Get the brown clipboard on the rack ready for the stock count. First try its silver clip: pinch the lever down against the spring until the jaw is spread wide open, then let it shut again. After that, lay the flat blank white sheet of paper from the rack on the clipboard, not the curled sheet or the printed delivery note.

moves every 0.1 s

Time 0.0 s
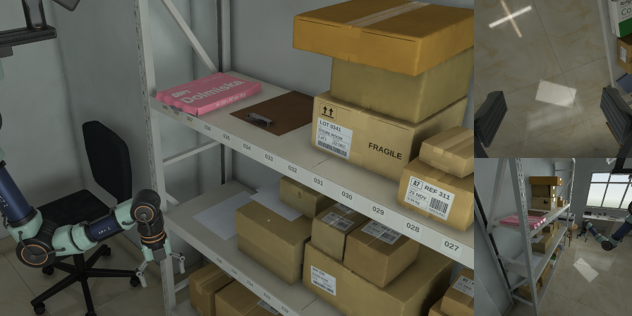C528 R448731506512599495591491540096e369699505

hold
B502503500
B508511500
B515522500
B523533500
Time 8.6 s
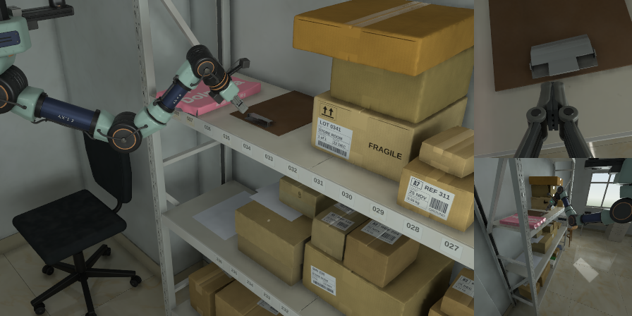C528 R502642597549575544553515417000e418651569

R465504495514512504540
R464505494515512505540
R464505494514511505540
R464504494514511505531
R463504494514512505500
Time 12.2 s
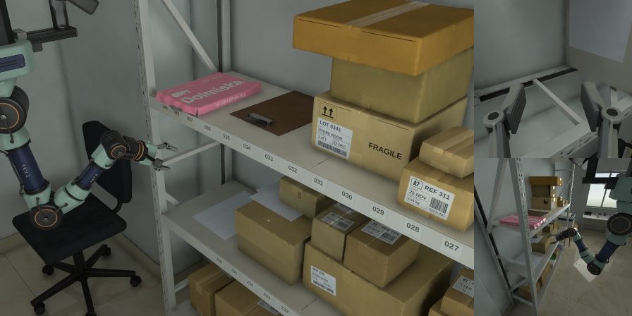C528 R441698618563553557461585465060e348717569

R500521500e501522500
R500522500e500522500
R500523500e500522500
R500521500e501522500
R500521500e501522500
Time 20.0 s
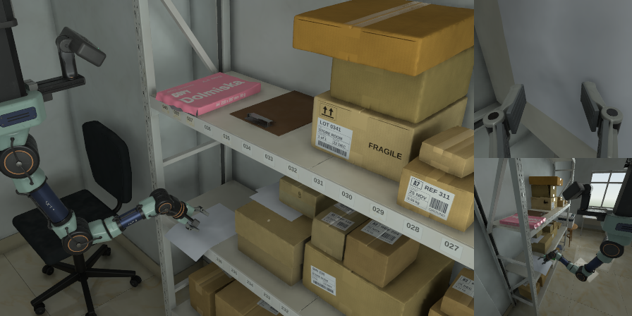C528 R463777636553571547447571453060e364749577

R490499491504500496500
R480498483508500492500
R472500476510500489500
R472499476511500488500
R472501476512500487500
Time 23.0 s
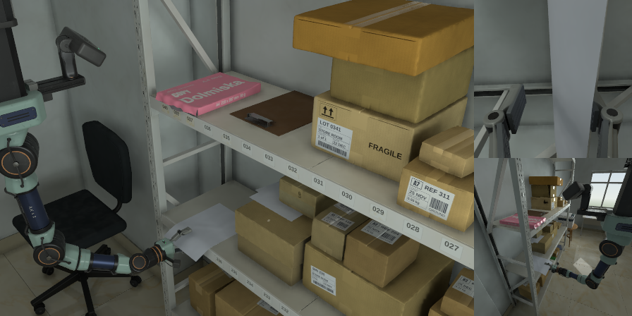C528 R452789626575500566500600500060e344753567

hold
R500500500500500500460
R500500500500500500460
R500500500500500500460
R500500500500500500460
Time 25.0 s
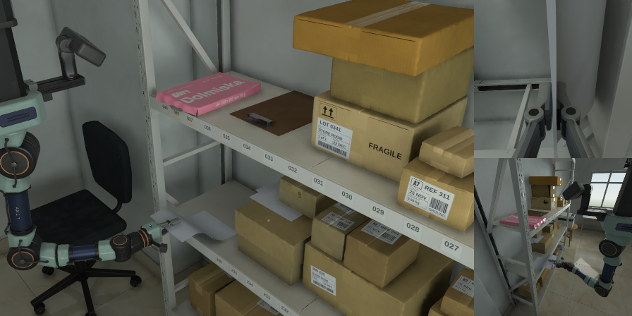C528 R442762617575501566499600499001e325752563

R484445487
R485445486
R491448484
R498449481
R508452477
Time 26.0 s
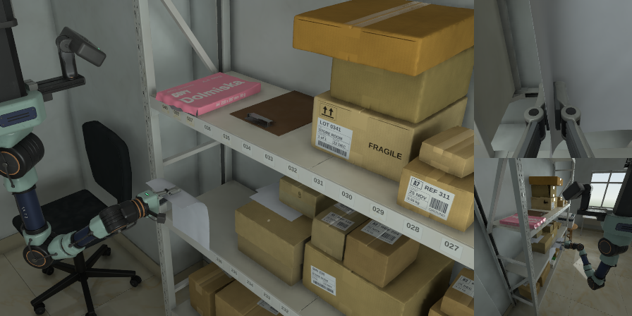C528 R450714592575501566499600500001e339753565

R527461467
R527462468
R525465470
R521470475
R517475478
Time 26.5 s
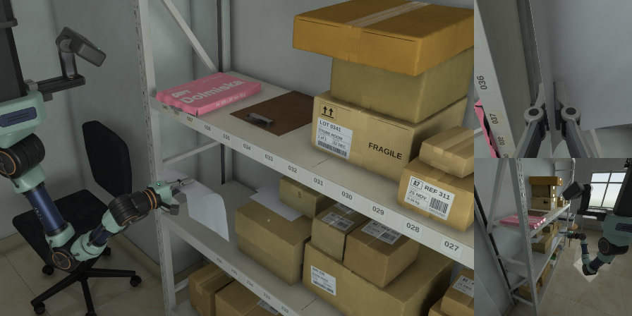C528 R462696576575501566499600500001e365749557

R514480483
R508488490
hold
hold
hold
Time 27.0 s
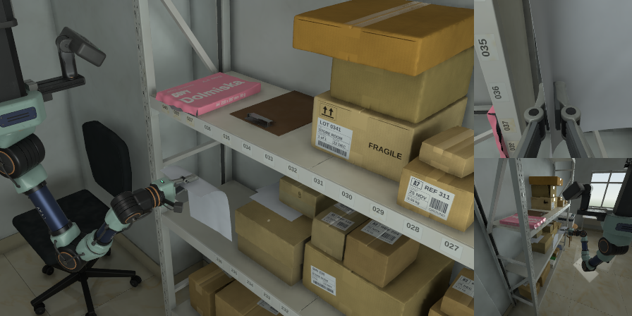C528 R465691573575501566499600500001e372746553

hold
R500499500
R500495500e500496500
R500489500e500489500
R500482501e500482500
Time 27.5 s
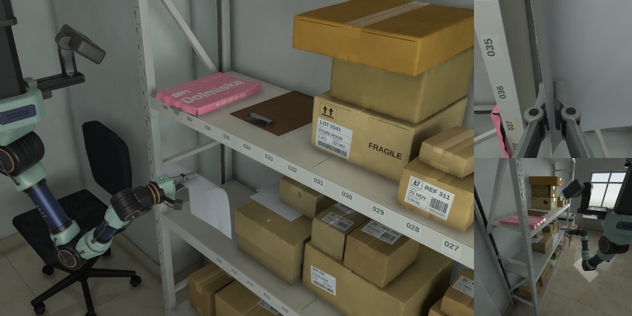C528 R465688573575500566500600500001e372744553

R500476501e502478499
R500473500e503477499
R500476499e502477499
R500478500e500479500
R500479500e500479500
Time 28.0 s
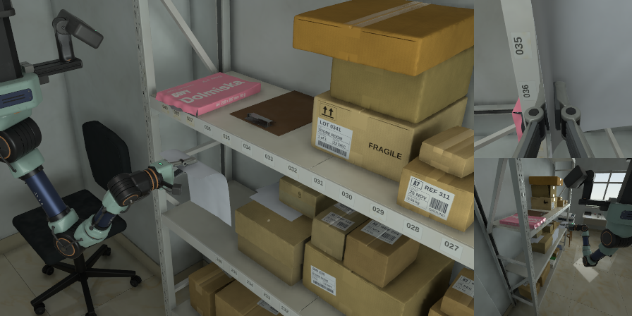C528 R465675573575501566500600500001e373732553

R500480500e500479500
R500480500e500479500
R500479500e499479500
R500479500e500478500
R500481500e499479500
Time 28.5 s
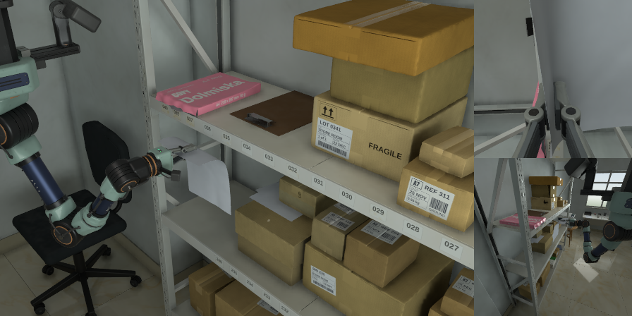C528 R465665573575501566500600500001e373721553

R500485500e496481502
R500491500e496487502
hold
hold
hold
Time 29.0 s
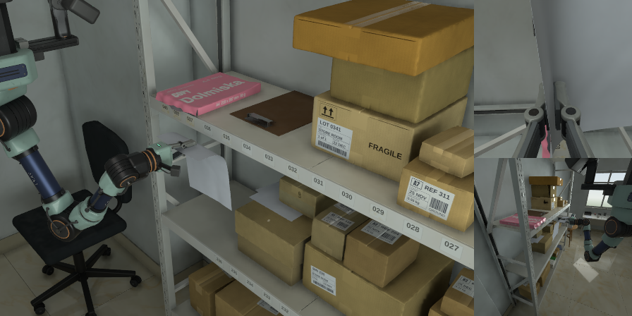C528 R465662573575501566500600500001e371716553

hold
hold
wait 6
R502486499
R504472498501500499500
R507459498
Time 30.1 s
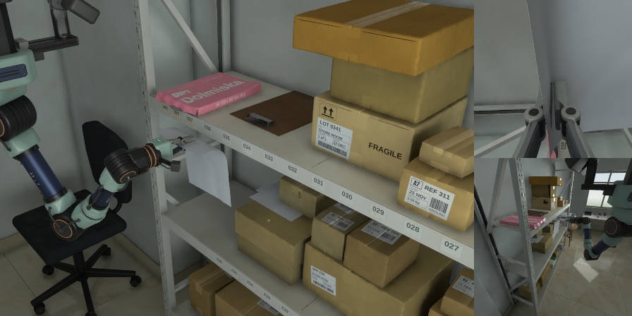C528 R466656572575500566500600500001e376714552

R506455498501500498500
R507449497501500498500
R508447496
R508444496502500498500
R508444497
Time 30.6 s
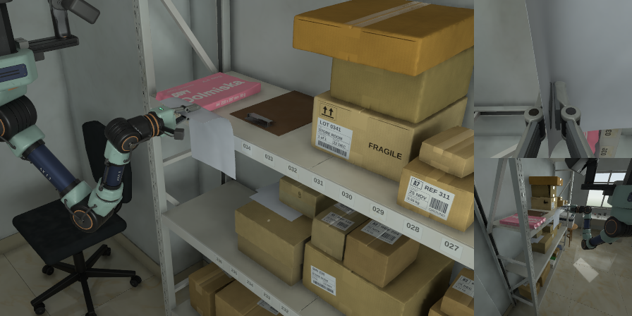C528 R470629571575497566502600502001e395700544

R508444497502500498500
R509443498
R511447500501500498500
R516453505502500498500
R526463515502500498500
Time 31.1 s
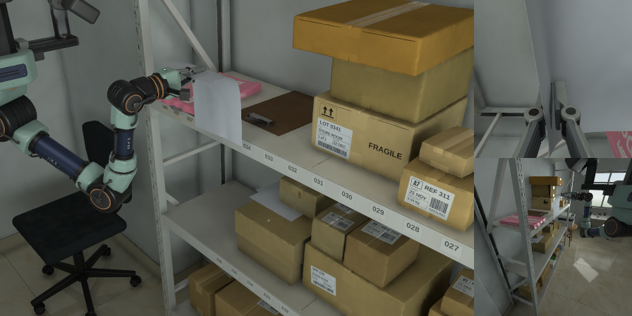C528 R476602571574494567505600504001e411678540

R534472523
R539481529501501498500
R541488531
R540496532501501499500
R538501532
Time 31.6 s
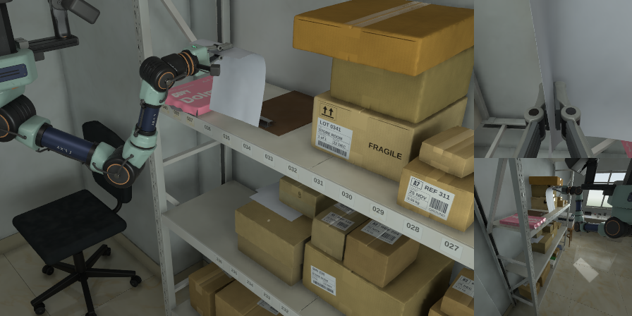C528 R495592585574492567507600505001e420666552

R537505533
R537506532
R536507532
R536507532
R536507532
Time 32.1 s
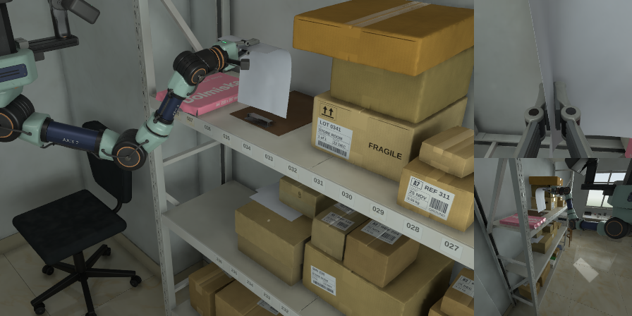C528 R514594602574491567507600506001e424659564

R537507532
R537507532
R536508532
R537508533
R535508530
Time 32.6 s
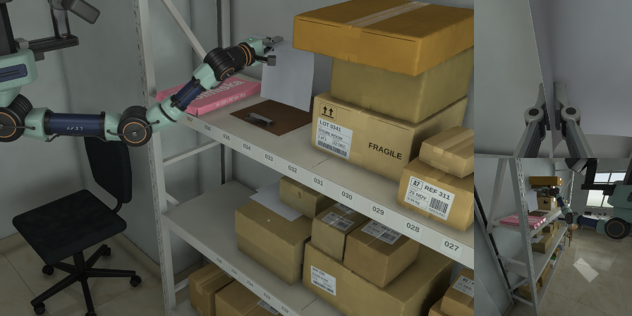C528 R531596618574491567507600506001e426643574

R525511521
R513515510499501501500
R498521497
R486524487498500502500
R480530482497500503500
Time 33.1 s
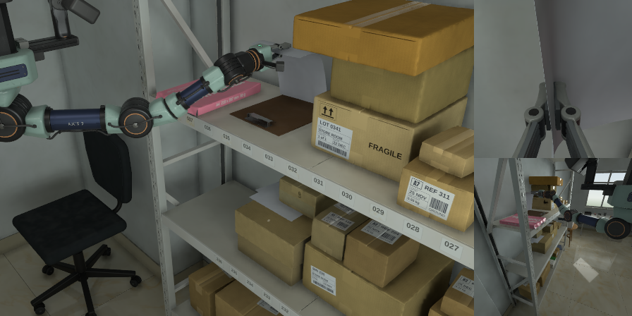C528 R537604623575493566505600504001e426643576

R481533483497500504500
R486540488495499506500
R491544492493499508500
R495547494491500510500
R496547495490500512500
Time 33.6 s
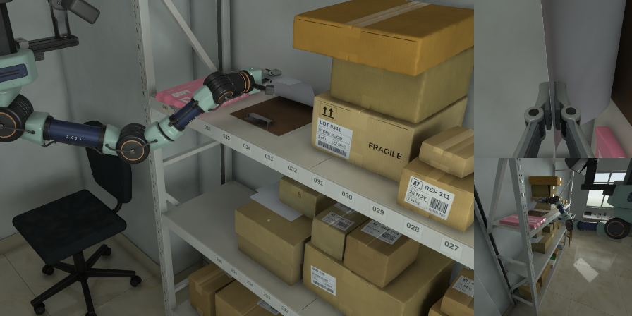C528 R530625617574509566494600494001e423661573

R496544496489500512500
R496540496489500512500
R495533497490500511500
R496525497492500509500
R497519497494500507500
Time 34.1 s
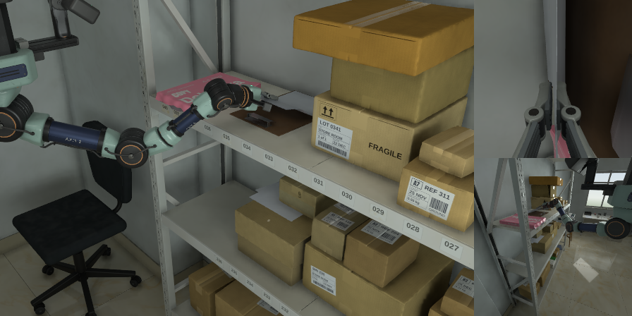C528 R528644615570534563475594477001e422663573

R498514498495500506500
R499508499497500504500
hold
hold
hold
hold
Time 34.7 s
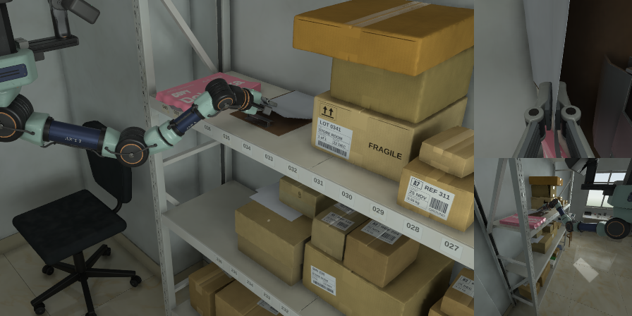C528 R528647614568540561470591473001e422663573

R500500500500500500515
hold
hold
hold
hold
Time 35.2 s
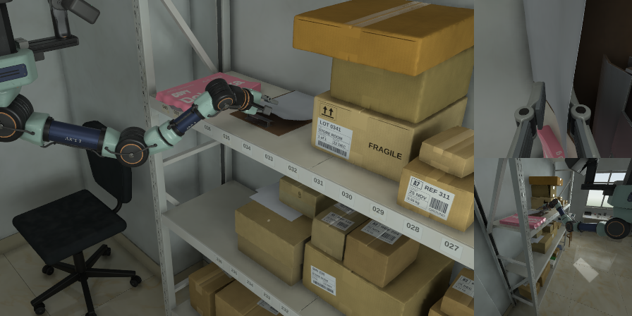C528 R528648614568540561470591473017e422663573

hold
R496498496
R489494490499500500500
R482491484499500501500
R478489480
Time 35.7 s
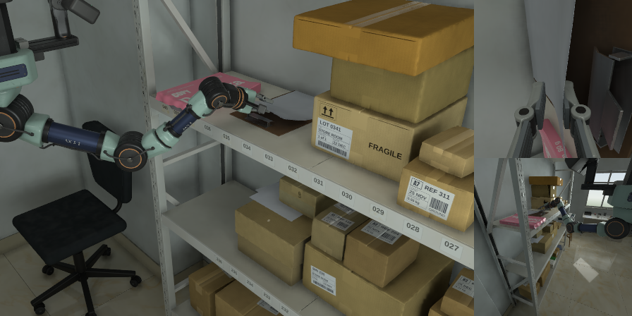C528 R522645609568541560469591472017e421666571

R475488478499500501500
R472489475
R469488474500500501540
R466489471500499501540
R464489470499499501540
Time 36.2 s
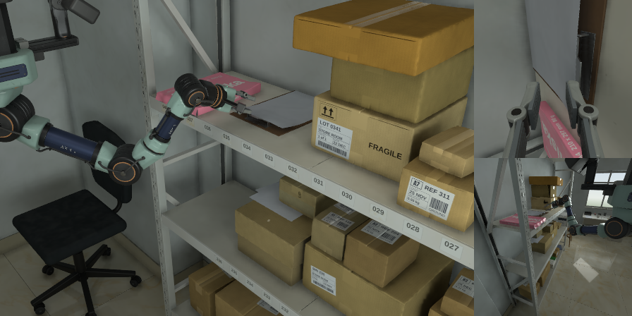C528 R506638596568542560469591472034e419672564

R463490470499499501532
R465490472
R469492475
R474493479
R478495482500500502500
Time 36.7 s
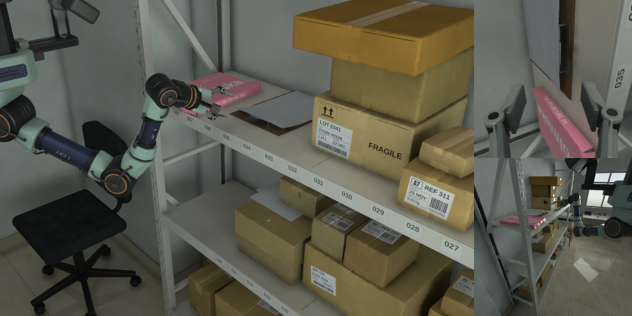C528 R490634582568543560468590471060e416677554

R484496487
hold
hold
hold
hold
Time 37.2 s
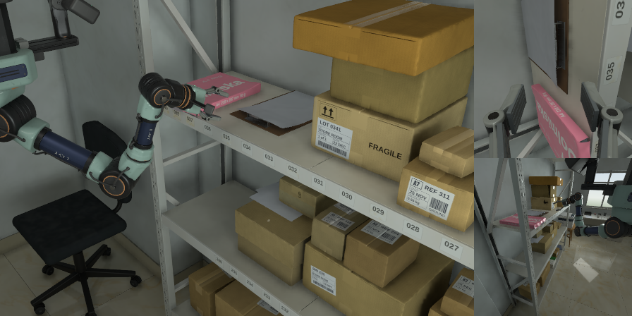C528 R487633580567544560467590471060e415677551

hold
hold
hold
hold
hold
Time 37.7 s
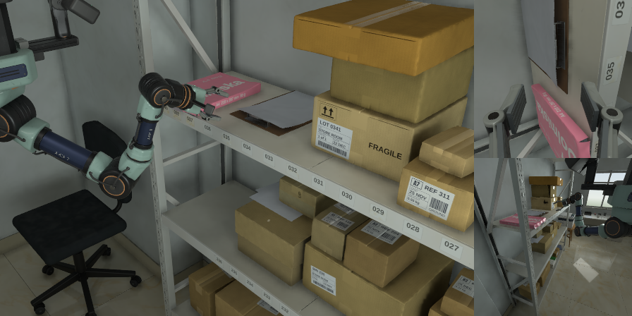C528 R487633580567544560467590471060e415676551

done
